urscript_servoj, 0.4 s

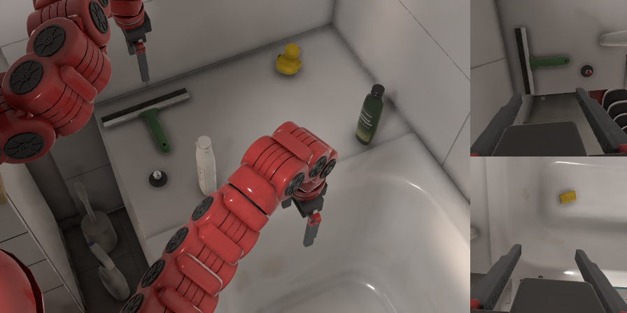R joints 23 17 -33 11 -39 -37 22, 600 24 284, 0 0 -100, 0 -100 0, 80. L joints 0 37 36 -10 -23 -20 -59, 459 545 280, 0 0 -100, 0 -100 0, 80. Torso joints 707. Camera 277 -412 1322, 22 50 -84, 91 -41 -1
servoj([0.3960, 0.2891, -0.5766, 0.1909, -0.6801, -0.6381, 0.3819]) # right
rq_move(0) # right
servoj([-0.0018, 0.6466, 0.6367, -0.1702, -0.4094, -0.3468, -1.0371]) # left
rq_move(0) # left
set_torso([0.707])

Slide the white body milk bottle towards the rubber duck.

servoj([0.3968, 0.2887, -0.5771, 0.1910, -0.6820, -0.6385, 0.3814]) # right
servoj([0.0290, 0.6549, 0.6289, -0.1827, -0.4150, -0.3347, -1.0950]) # left
